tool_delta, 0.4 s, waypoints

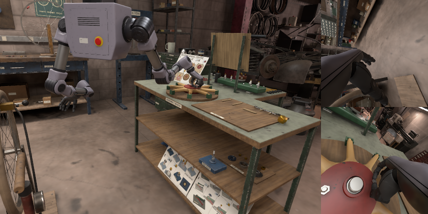R 299 369 1529, 1 100 0, 99 -1 -13, 2, tips 15 34 108, 22 56 109, 5 44 63, -12 43 56, -28 40 51. L -675 565 1444, -18 85 -49, 84 -12 -52, 96, tips 15 12 123, 26 -105 124, 5 -106 125, -16 -106 122, -40 -102 103. Base. Camera 1232, 1 33 94, 100 -4 0

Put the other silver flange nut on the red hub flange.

R500498500499499531501t500499500i500501500m500500500r500500500l500500500 L500500500500501500500m500500500 B500499500
